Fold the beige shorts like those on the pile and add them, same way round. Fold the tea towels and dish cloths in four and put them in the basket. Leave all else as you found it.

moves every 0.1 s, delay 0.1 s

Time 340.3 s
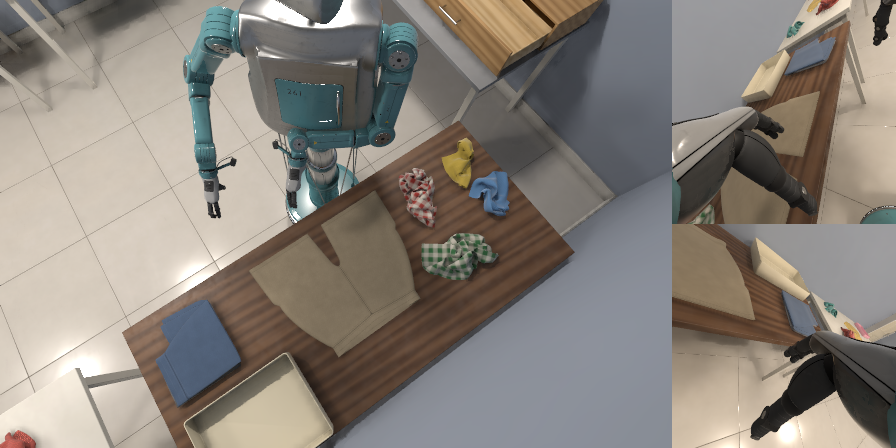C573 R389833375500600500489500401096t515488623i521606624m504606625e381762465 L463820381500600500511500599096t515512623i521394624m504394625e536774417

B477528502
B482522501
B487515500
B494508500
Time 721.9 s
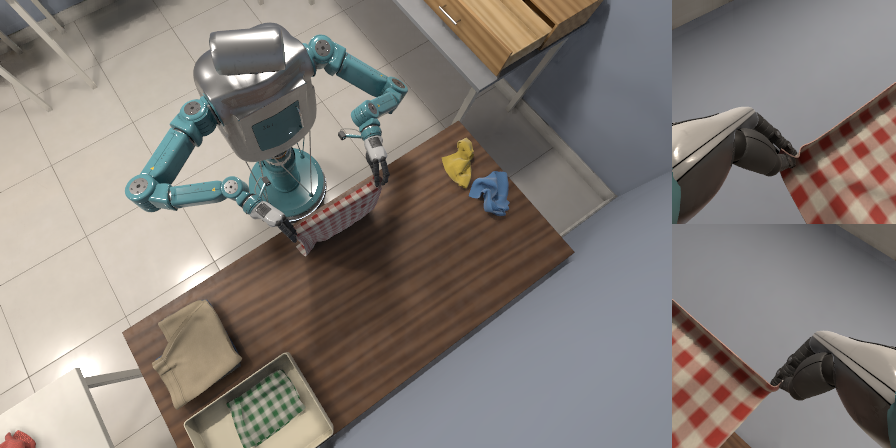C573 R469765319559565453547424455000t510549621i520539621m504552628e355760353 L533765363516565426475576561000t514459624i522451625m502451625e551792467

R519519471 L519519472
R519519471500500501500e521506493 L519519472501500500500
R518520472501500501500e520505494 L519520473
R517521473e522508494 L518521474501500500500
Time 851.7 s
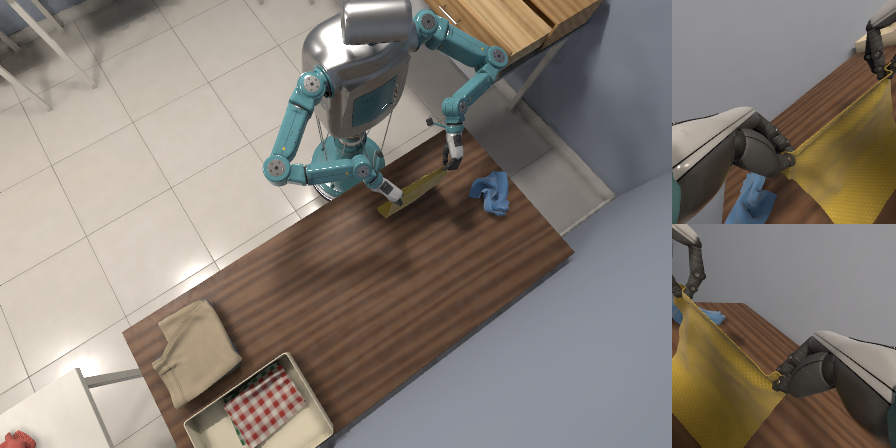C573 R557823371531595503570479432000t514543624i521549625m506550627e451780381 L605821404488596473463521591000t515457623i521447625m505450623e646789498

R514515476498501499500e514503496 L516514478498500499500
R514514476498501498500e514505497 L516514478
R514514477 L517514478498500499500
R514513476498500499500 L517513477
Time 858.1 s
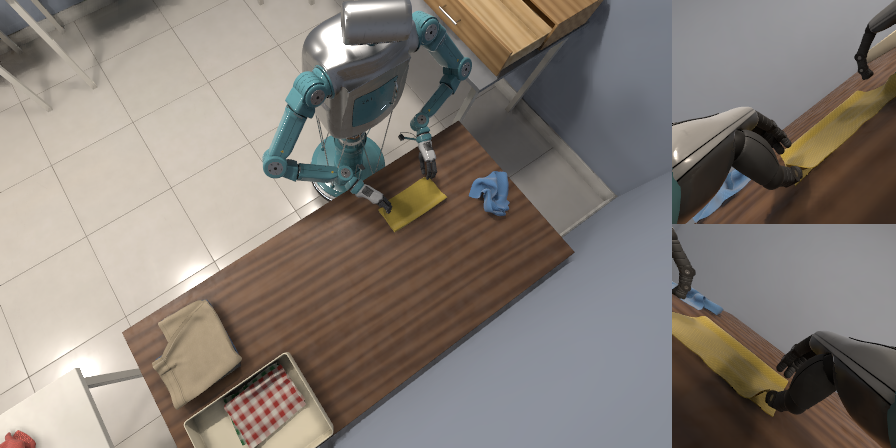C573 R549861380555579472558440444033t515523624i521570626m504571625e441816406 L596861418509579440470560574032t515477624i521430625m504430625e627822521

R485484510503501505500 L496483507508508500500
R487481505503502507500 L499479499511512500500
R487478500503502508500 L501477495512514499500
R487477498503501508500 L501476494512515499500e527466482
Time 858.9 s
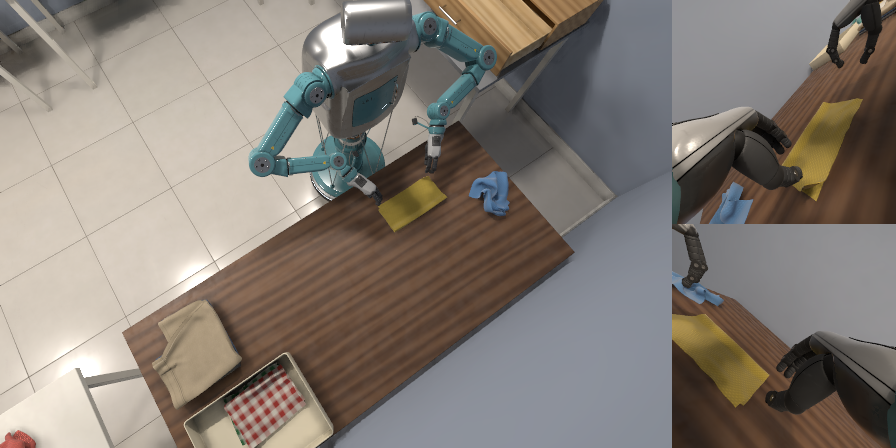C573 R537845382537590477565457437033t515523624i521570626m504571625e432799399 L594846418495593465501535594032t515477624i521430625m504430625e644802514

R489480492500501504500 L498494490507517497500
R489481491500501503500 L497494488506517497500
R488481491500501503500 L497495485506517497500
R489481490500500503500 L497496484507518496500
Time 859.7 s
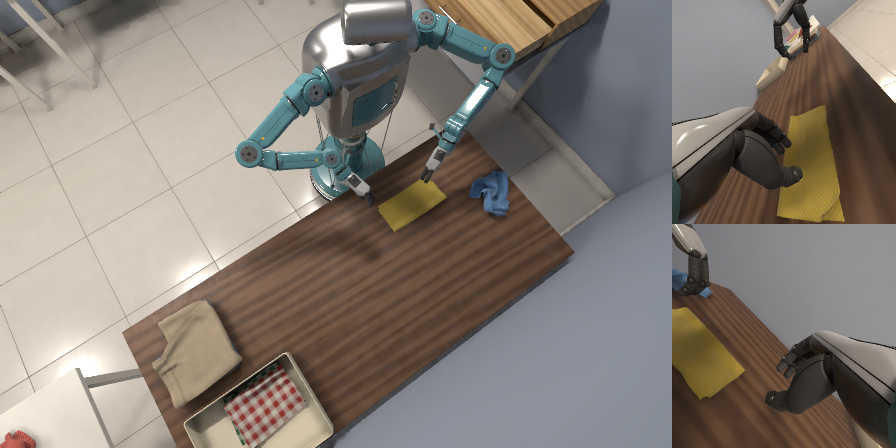C573 R527829374527593477567464435033t515523624i521570626m504571625e425782397 L591842406492599486550516585032t515477624i521430625m504430625e647776491

R491487489500500502500 L496498482504514497500e487487472
R494490491500500502500 L496499487503510498500e490498482
L497499494502505499500
R499499499
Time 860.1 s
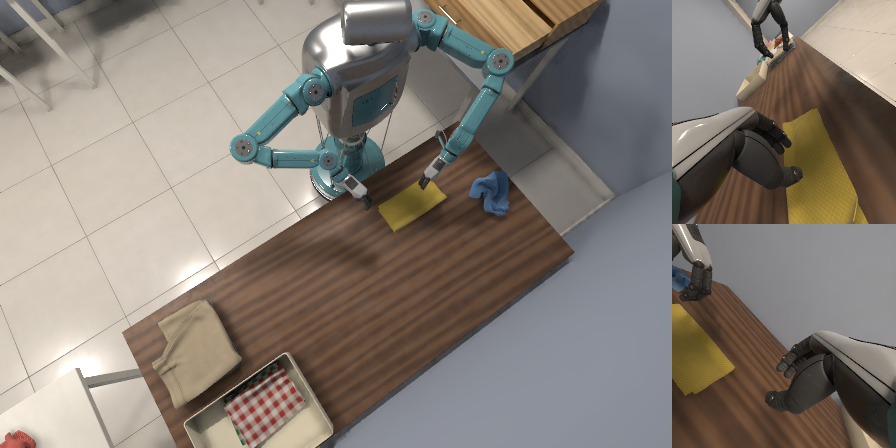C573 R524824370525594477568466435033t515523624i521570626m504571625e422776399 L590841399494600493565509576032t515477624i521430625m504430625e642769478

hold
R500500500 L500500500
L500501499500501500500t500503500i500497500m500497500
L496504495500503500500t500509500i500492500m500491500
L493507491501504499500t500514500i500486500m500486500
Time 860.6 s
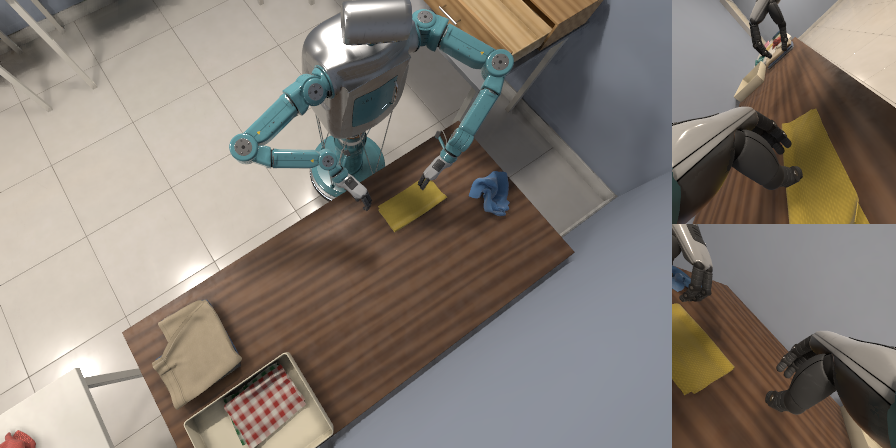C573 R524824370525594477568466435033t515523624i521570626m504571625e422776399 L590842399495600494566508575033t515477624i521429625m504430625e641770478

L490512486501506499500t500512500i500488500m500488500
L489515484501508499500t500508500
L489517484501509498500
L490517486501509498500
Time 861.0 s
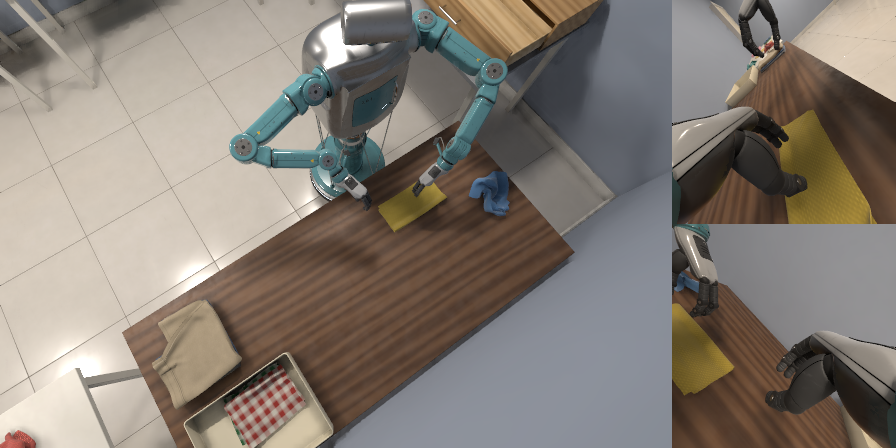C573 R524824370525594477568466435033t515523624i521570626m504571625e422776399 L586846394495600496572506569060t515490624i521416625m504416625e637776472

L491518488502508498500
L493519490501508498500
L494520492501507499500
L495521495501505499500
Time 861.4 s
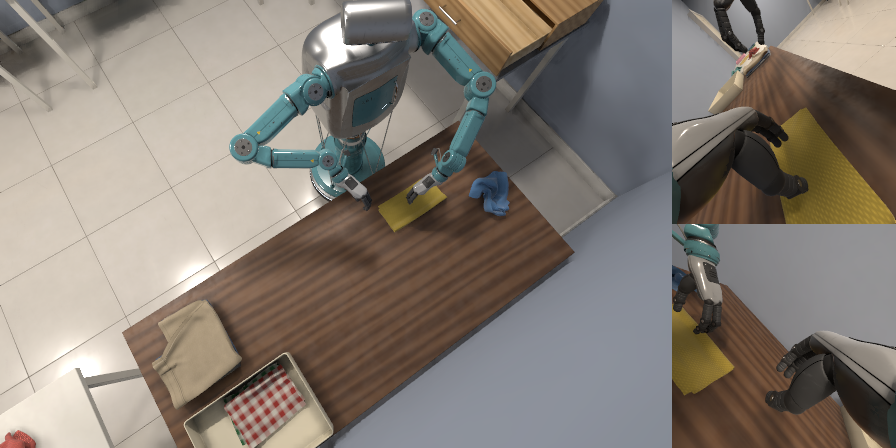C573 R524824370525594477568466435033t515523624i521570626m504571625e422776399 L583854389498600499580503559062t515492624i521415625m504415625e629783465

L497522496e487512494
L498523497e489512496
L499520498e491512498
L499514499e494509499
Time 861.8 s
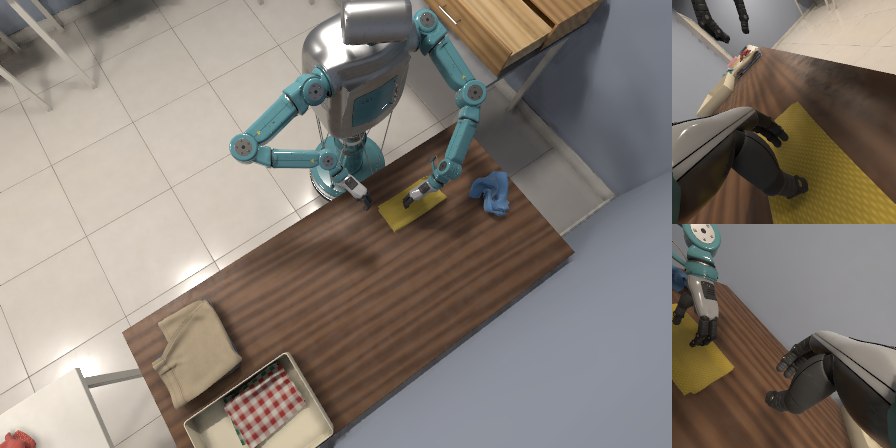C573 R524824370525594477568466435033t515523624i521570626m504571625e422776399 L581863387499600500583501556062t515492624i521415625m504415625e623790462

L500507499e497504500
Le499501500
L500500500
hold
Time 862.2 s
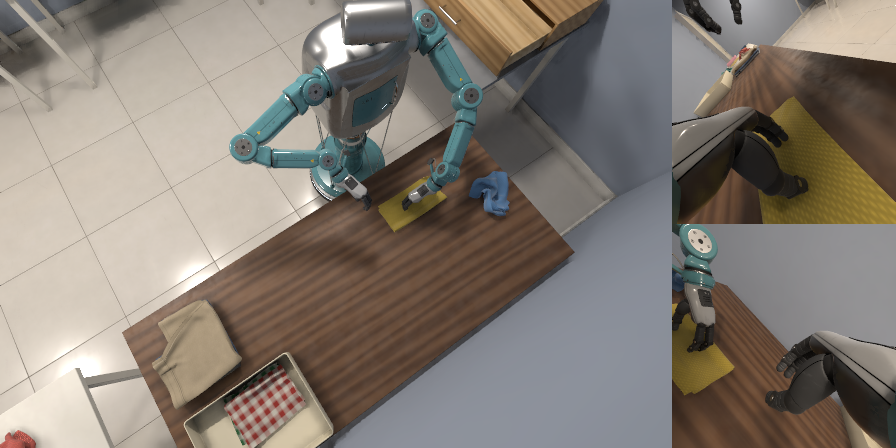C573 R524824370525594477568466435033t515523624i521570626m504571625e422776399 L581867387499600500583501556062t515492624i521415625m504415625e621792461

hold
L500502500
hold
L500502500
L500502500
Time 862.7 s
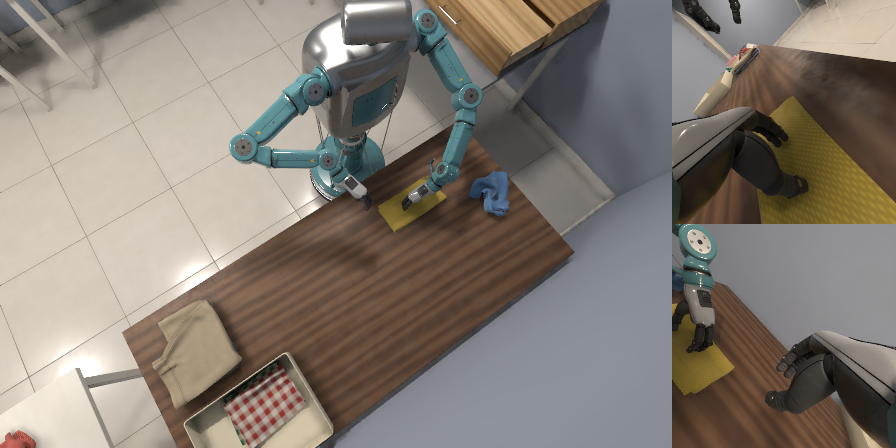C573 R524824370525594477568466435033t515523624i521570626m504571625e422776399 L581867387499600500583501556062t515492624i521415625m504415625e621792461

hold
L500502500
hold
hold
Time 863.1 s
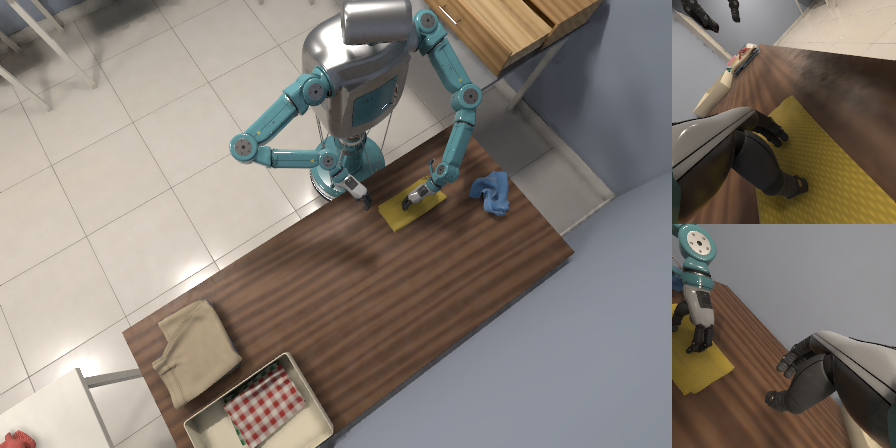C573 R524824370525594477568466435033t515523624i521570626m504571625e422776399 L581868387499600499583501556062t515492624i521415625m504415625e620793461

hold
L500501500
L500502500
L500503500
hold
Lm499499500
hold
L500504500
hold
Lt500499500
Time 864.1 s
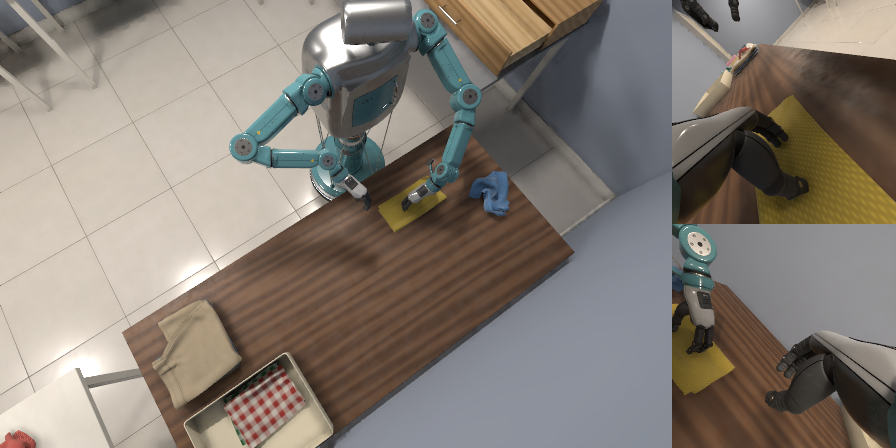C573 R524824370525594477568466435033t515523624i521570626m504571625e422776399 L581868387499600500583501556063t515493624i521415625m504415625e620793461

Lm500498501
hold
L500503501t500494500i500505500m500505500
hold
Li500505500
Lt500495500i500505500m500505500
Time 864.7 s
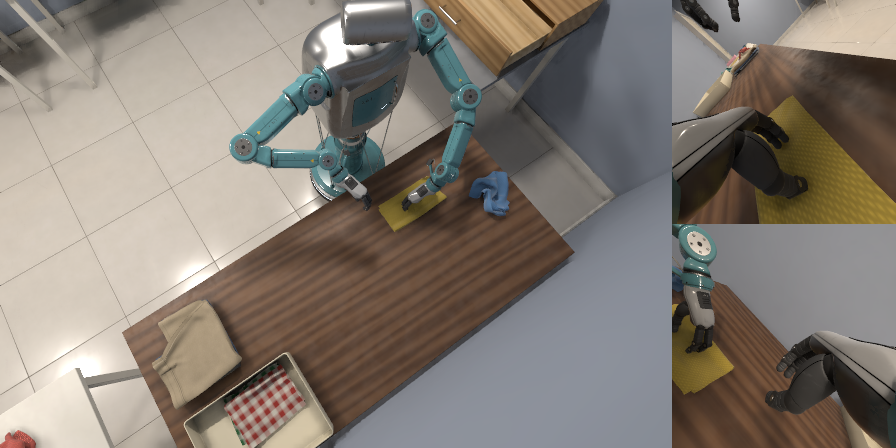C573 R524824370525594477568466435033t515523624i521570626m504571625e422776399 L581868387499600499583501556057t515490624i521419625m504419625e620793461

Lt500495500i500505500m500505500
Lt500495500i500505500m500505500
Lt500495500i500505500m500505500
Lt500495500i500505500m500505500
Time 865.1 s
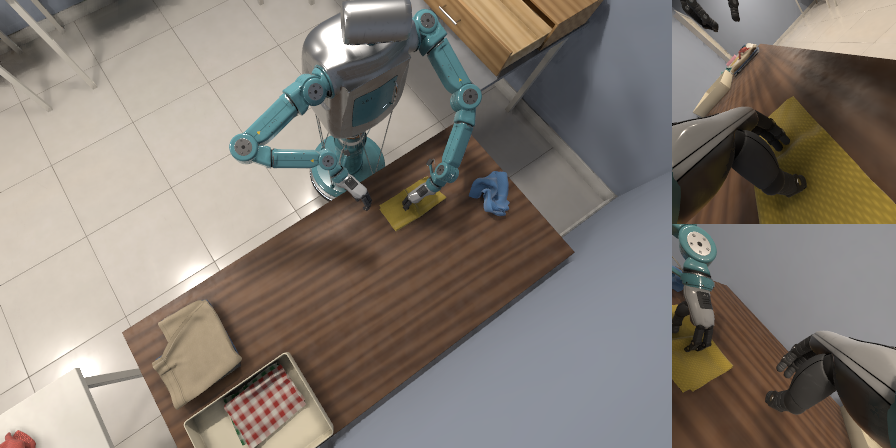C573 R524824370525594477568466435033t515523624i521570626m504571625e422776399 L581868387499600499583501556050t515488624i521423625m504423625e620793461

Lt501495500i500505500
Lt501495500i500505500m500505500
Lt501495500i500505500m500504500
Lt500495500i500505500m500504500
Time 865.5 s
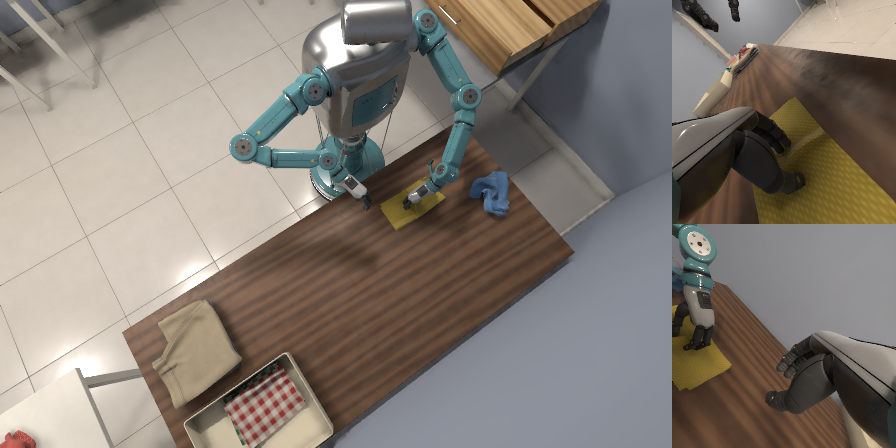C573 R524824370525594477568466435033t515523624i521570626m504571625e422776399 L581868387499600499583501556041t515485624i521428626m504429625e620793461

Lt500495500i500506500m500505500
Lt500495500i500506500
Lt501495500i500506500m500505500
Lt501495500i500506500m500505500
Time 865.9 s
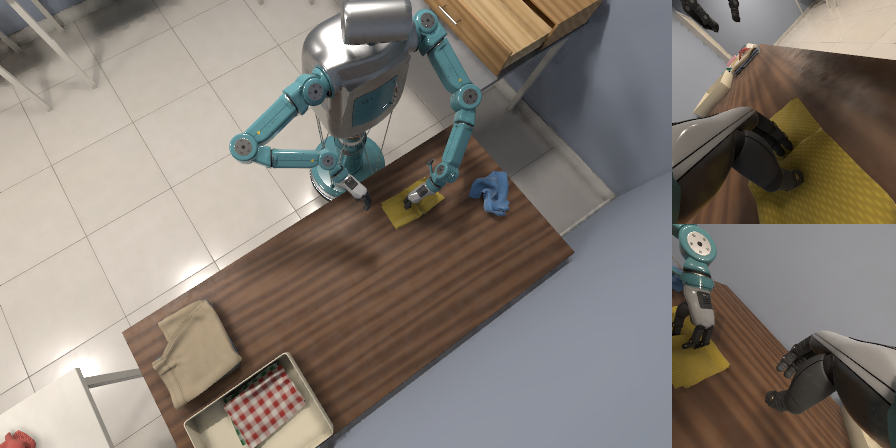C573 R524824370525594477568466435033t515523624i521570626m504571625e422776399 L581868387499600499583501556032t514481624i521434626m504434625e620793461

Lt501494500i500506500m500505500
Lt500494500i500507499m500505500
L501504501t500494500i500507499m500505500
Lt500494500i500507500m500505500
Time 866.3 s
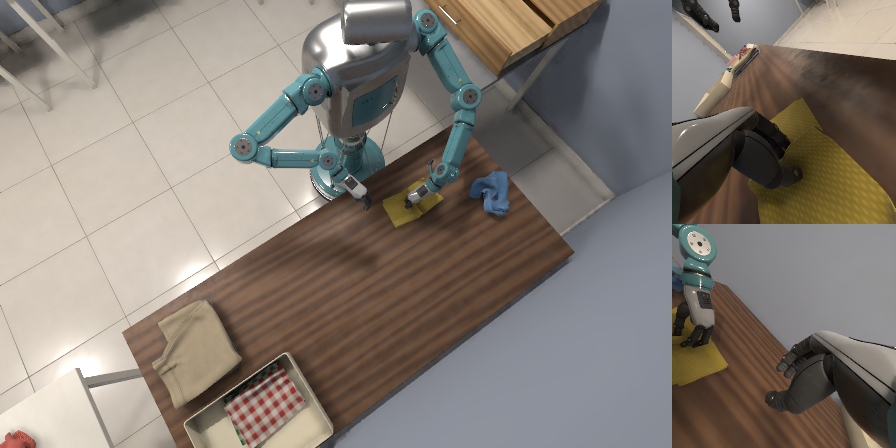C573 R524824370525594477568466435033t515523624i521570626m504571625e422776399 L581868387499600499583502556021t515476625i521441626m504440625e620793461

Lt500493500i500505500m500505500
L500503500t500493500i500505500m500505500
Lt500493500i500507499m500505500
Lt500492500m500505500
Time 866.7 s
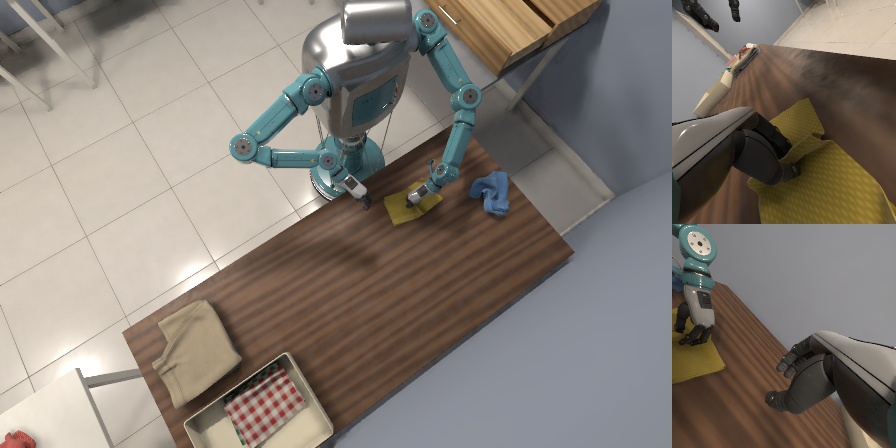C573 R524824370525594477568466435033t515523624i521570626m504571625e422776399 L581868387499600499583501556011t515472625i521446626m504445625e620793461

Lt500492499i500506498m500505500
Lt501491499m500506500
Lt501489497i499506498m500502499
Lt503475491i498514494m501506496
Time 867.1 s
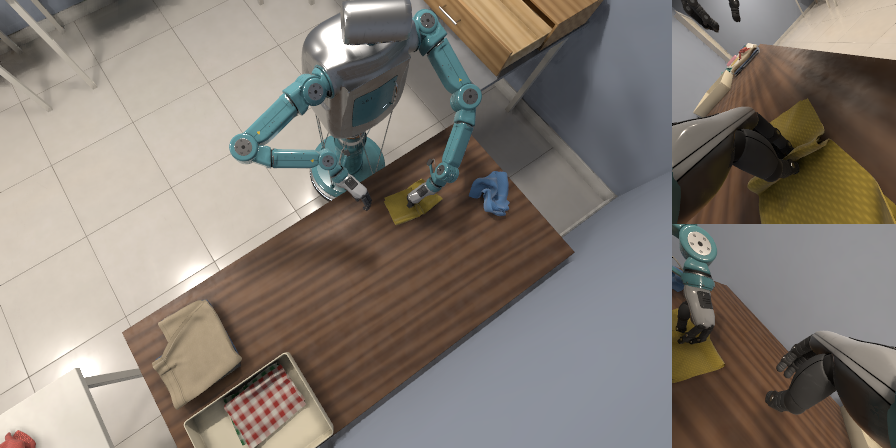C573 R524824370525594477568466435033t515523624i521570626m504571625e422776399 L581868386499600499583501556002t514468625i522451625m504451626e620793461

Lt505462482i496524488m501510493
Lt506459479i497526485m501512493
hold
hold
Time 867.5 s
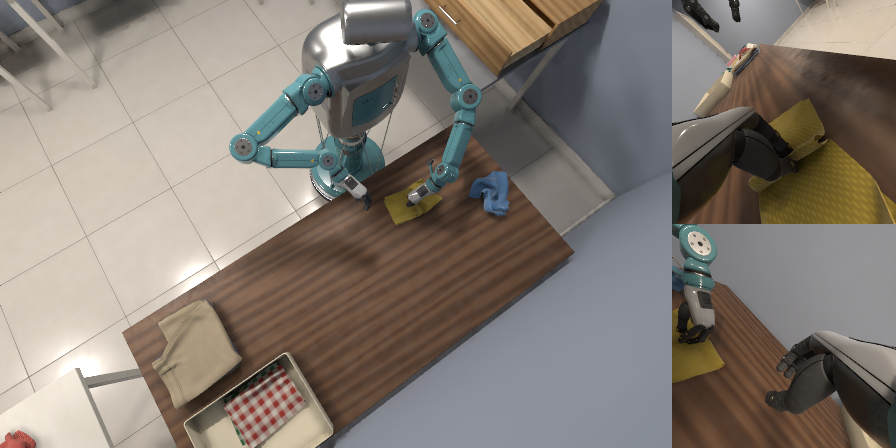C573 R524824370525594477568466435033t515523624i521570626m504571625e422776399 L581868386499600499583501556000t514466625i521452625m506451625e620793461

Lm499513493
hold
hold
hold
L500504502
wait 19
L500496501
L501487501
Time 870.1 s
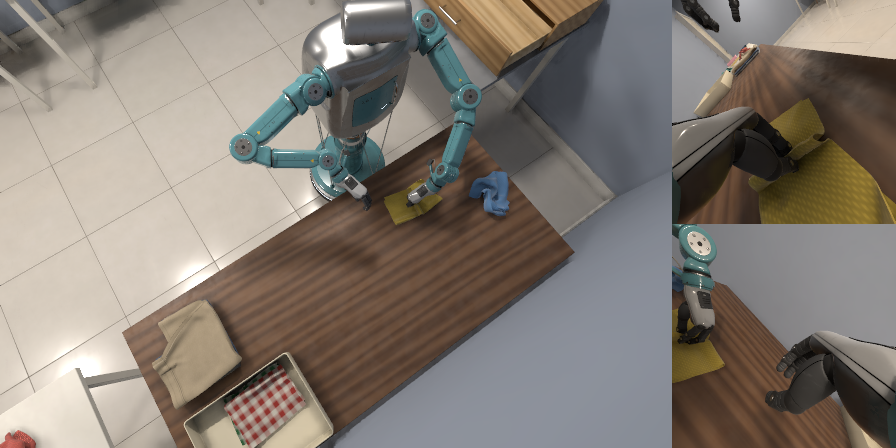C573 R524824370525594477568466435033t515523624i521570626m504571625e422776399 L581868386499600499583501556000t515466625i521452625m506451625e620793461

L501477500m499513492
L500471501500500501500
L500468500500499501500
L501467500500497501500e512477503
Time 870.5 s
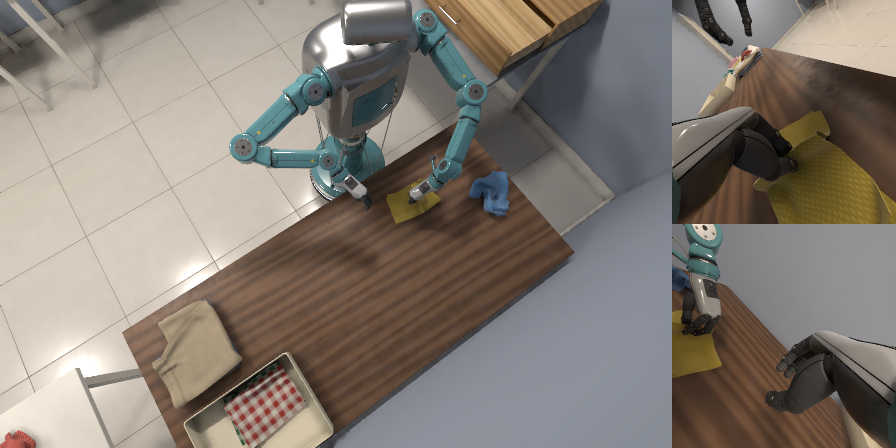C573 R524824370525594477568466435033t515523624i521570626m504571625e422776399 L581858387498600499583502556000t515466625i521452625m505451625e624788462

L501467500499495501500t506459479e513475504
L502466501499494501500e513475506
L503466501499493501500e512476506
L504467501500493501500e511477508
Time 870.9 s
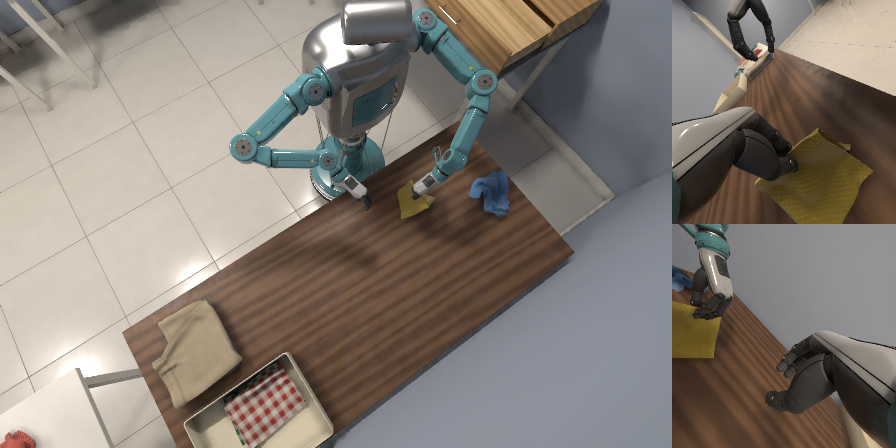C573 R524824370525594477568466435033t515523624i521570626m504571625e422776399 L582844387497600498578504562000t515465625i521452625m504451625e629778464

L504472502500493502500e509480507
L505475501499492502500
L508479502498488501500
L510481502497485501500
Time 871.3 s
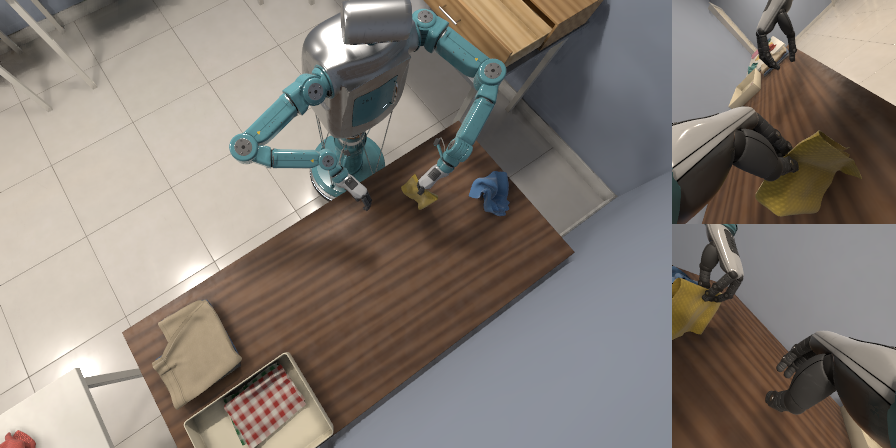C573 R524824370525594477568466435033t515523624i521570626m504571625e422776399 L583832387496600496570506571000t515465625i521452625m504451625e633769467

L513484503497483502500
L515486504496482502500
L518487504496482502500e508474515
L520487504497483502500e507477515
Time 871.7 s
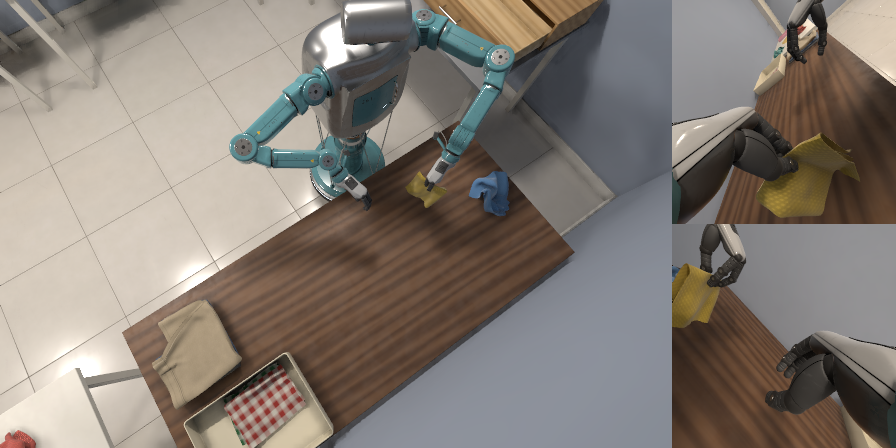C573 R524824370525594477568466435033t515523624i521570626m504571625e422776399 L589825389495599489550512586000t514465625i522452625m504451625e638759472

L521488504497483502500e508486516
L521488504497482502500
L521489504497482502500
L520490503496482502500
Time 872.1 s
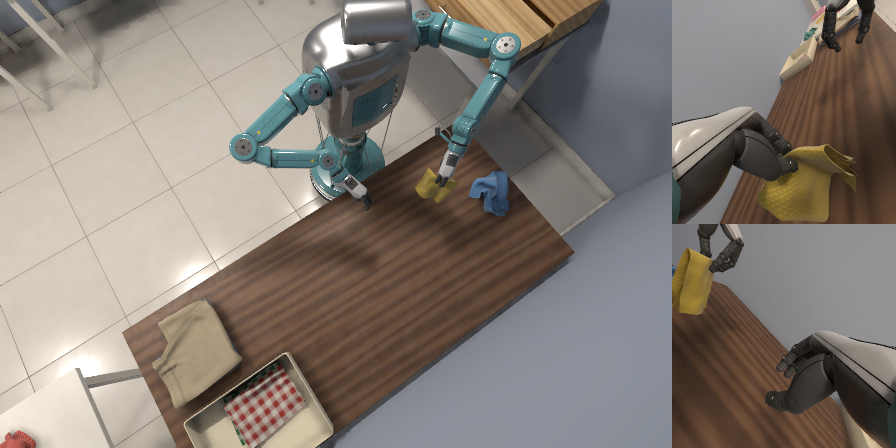C573 R524824370525594477568466435033t515523624i521570626m504571625e422776399 L598820390496599484527517595000t514465625i522452625m504451625e641753479

L519491503496482501500
L518491503495483500500
L516490502495483500500
L516490502494483499500
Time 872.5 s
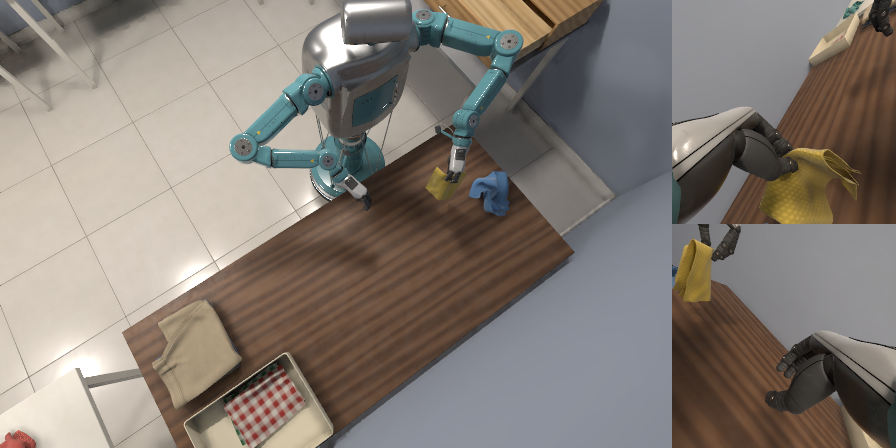C573 R524824370525594477568466435033t515523624i521570626m504571625e422776399 L606816391500597476502524597000t514465625i522452625m504451625e645757485

L516491502494483499500
L515492501494483499500e501505501
L515493501495483499500e500502499
L515493501495483499500e498502496
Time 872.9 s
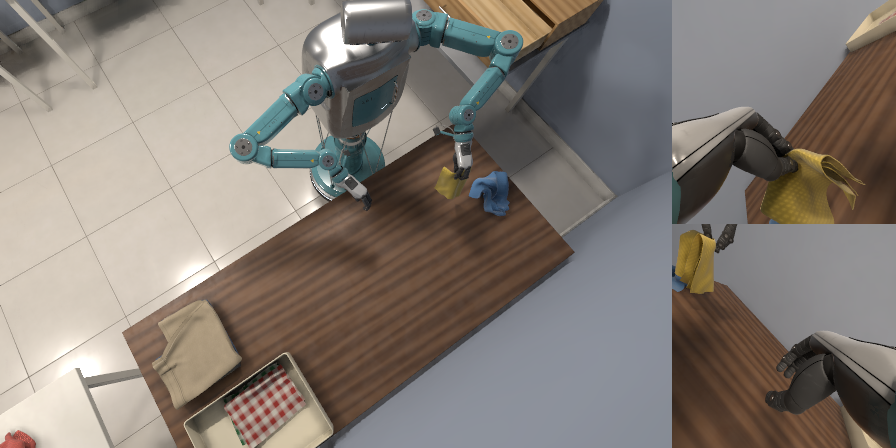C573 R524824370525594477568466435033t515523624i521570626m504571625e422776399 L613812392508595469478532592000t514465625i522452625m504451625e646760488

L512494501495486499500
L508496500496490499500
L504498500
L501500500
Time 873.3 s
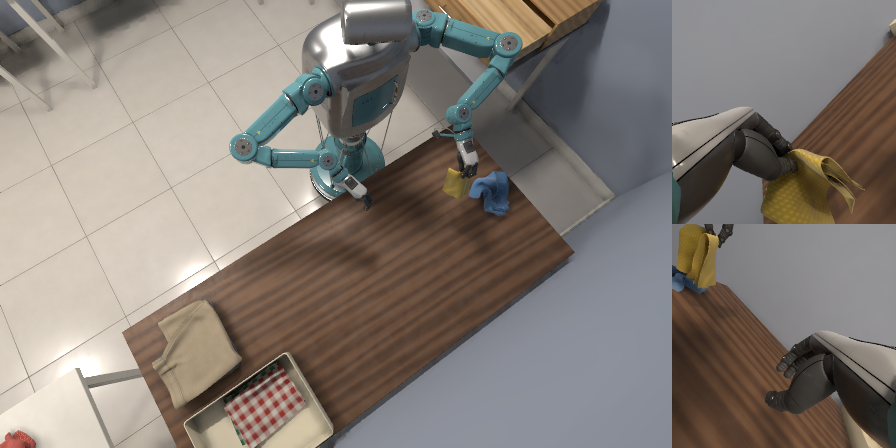C573 R524824370525594477568466435033t515523624i521570626m504571625e422776399 L618810392514593465463538585000t514465625i522452625m504451625e646761487

hold
hold
L500500500500499500500
hold
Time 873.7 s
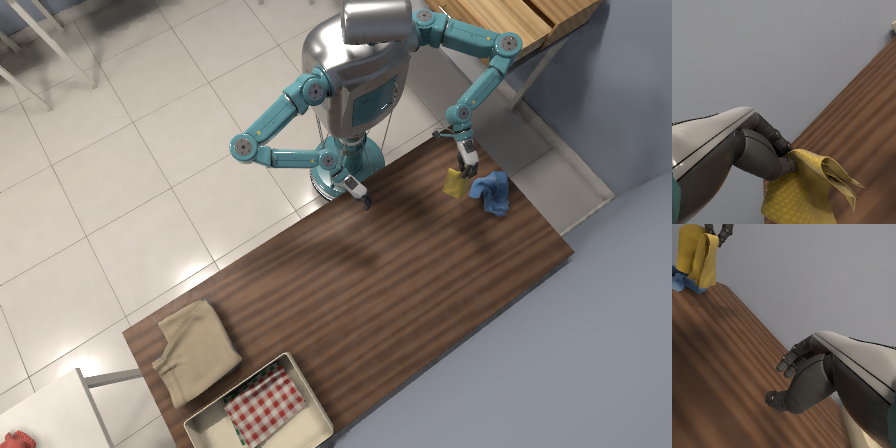C573 R524824370525594477568466435033t515523624i521570626m504571625e422776399 L618810392515593465463538585000t514465625i522452625m504451625e646761487

hold
hold
hold
hold
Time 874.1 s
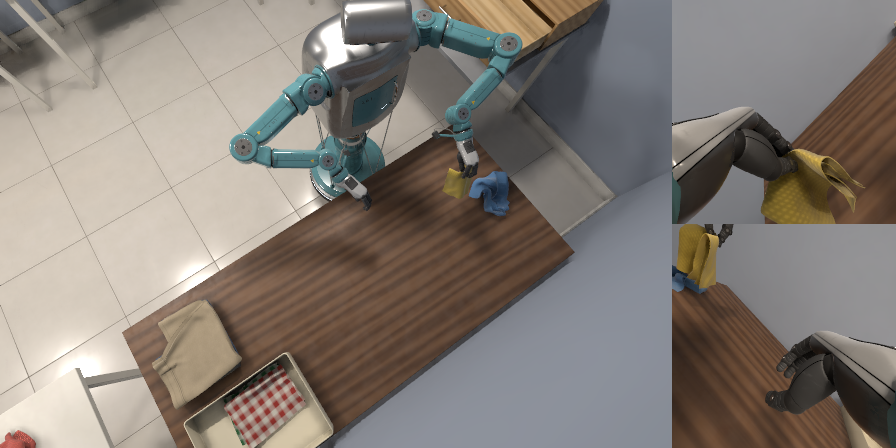C573 R524824370525594477568466435033t515523624i521570626m504571625e422776399 L618810392515593465462538584000t514465625i522452625m504451625e646761487

hold
hold
L507500507501497500500
L515499514501493501500
L523498522501490501500
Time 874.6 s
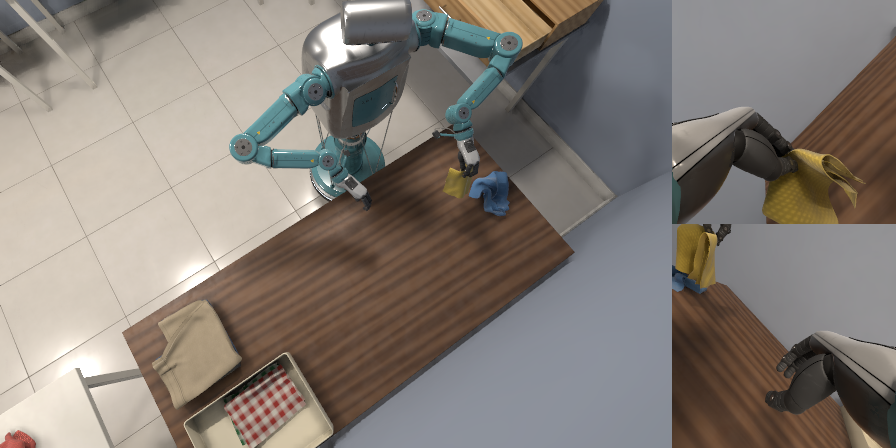C573 R524824370525594477568466435033t515523624i521570626m504571625e422776399 L620810394516593466459537584000t514465625i522452625m504451625e646761487

L528497526502488502500e507496521
L530497528502486502500e507494523
L530497528502486502500e505496521
L530498528502486501500e506498523
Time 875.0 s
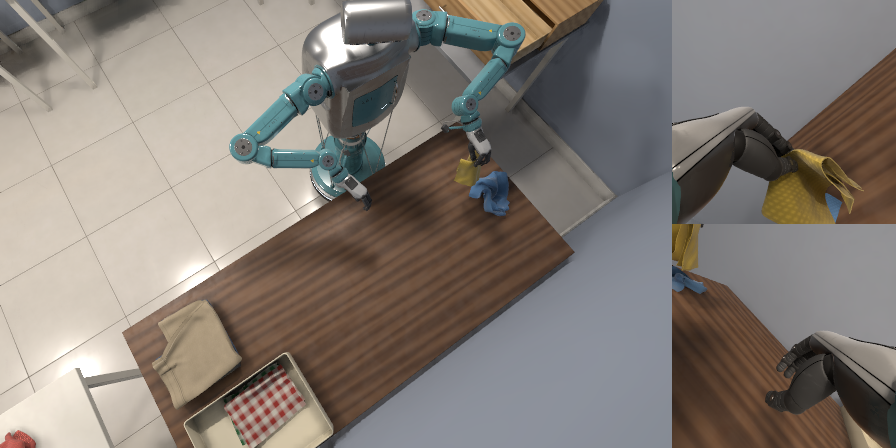C573 R524824370525594477568466435033t515523624i521570626m504571625e422776399 L632809405519594471444534575000t514465625i522452625m504451625e649760496

L531498528502486501500e505499523
L531497527502486502500e504498523
L530497527502486502500
L529498528503487502500
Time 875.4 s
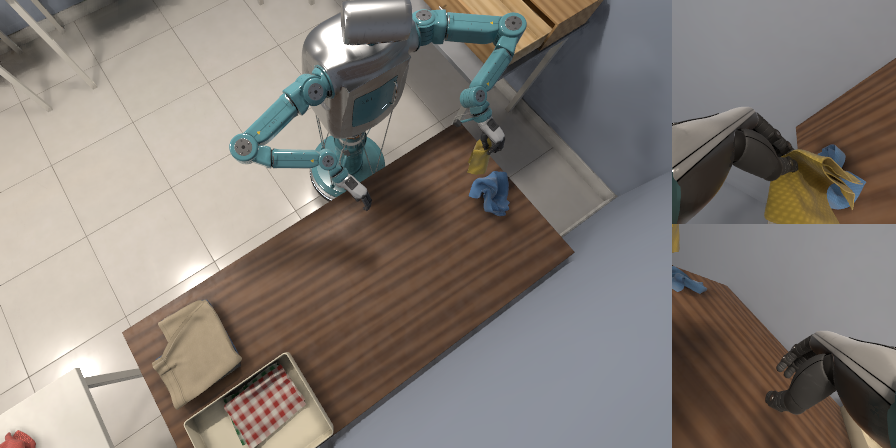C573 R524824370525594477568466435033t515523624i521570626m504571625e422776399 L645808417521595478429531563000t514465625i522452625m504451625e651759506

L530497528503487501500
L531497528502486501500
L530497527502486502500
L530497527502486502500e500497520
